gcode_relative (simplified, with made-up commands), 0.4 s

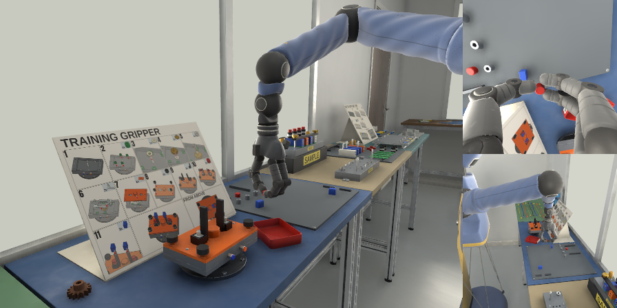R 632 -128 51, 0 0 -100, -94 34 0, 8, tips 0 -18 158, 15 9 160, -15 16 160. Base. Camera 185 647 342, 59 -79 -19, -80 -60 -1

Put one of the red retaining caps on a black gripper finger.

G91 G1 X-16.4 Y89.7 Z17.1 A0.1 B-0.3 C17.3 S4.5
